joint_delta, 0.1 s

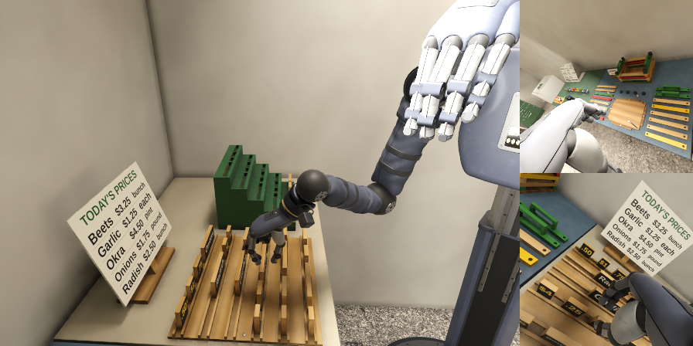R joints 3 13 11 115 -11 -90 37, 467 -401 118, 1 -1 -100, 67 -75 2, 22, tips 15 28 125, 24 66 125, 6 65 126, -10 40 66, -21 38 59. L joints 118 7 -81 87 81 -97 79, 505 -68 535, 0 0 -100, -100 0 0, 96, tips 15 12 123, 21 -106 124, 4 -106 125, -13 -107 122, -28 -104 102. Torso joints 803. Base. Camera 900 52 633, -62 -67 -41, -72 69 -3

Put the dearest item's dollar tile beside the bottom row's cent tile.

R563498426418472506554501t500500500i500499500m500500500r500500500l500500500 L499501500501500501500500
